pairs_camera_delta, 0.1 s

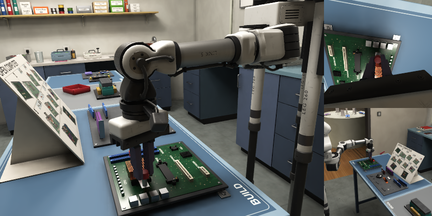R -38 129 507, 5 95 30, -76 23 -61, 16. Base. Camera 335, -5 -95 -30

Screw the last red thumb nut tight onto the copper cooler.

position x=+0 y=-1 z=+2 rotation rx=+1.9 ry=+29.1 rz=+9.1 grip=-16 | base forward=+0 left=+0 turn_left=+0.0
